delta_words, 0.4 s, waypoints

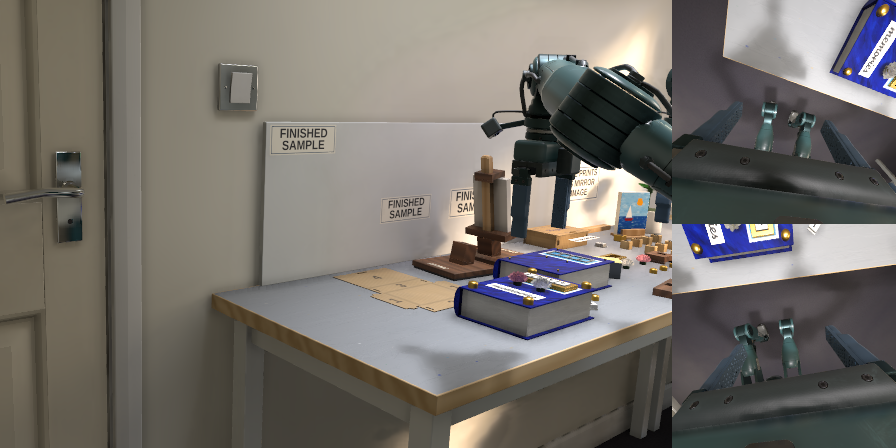R 564 175 1177, 0 100 0, 68 0 73, 110. L 303 181 1034, 0 100 0, 68 0 73, 110. Base. Camera 404, 1 19 98, 100 -5 0

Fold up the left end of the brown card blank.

B539502490
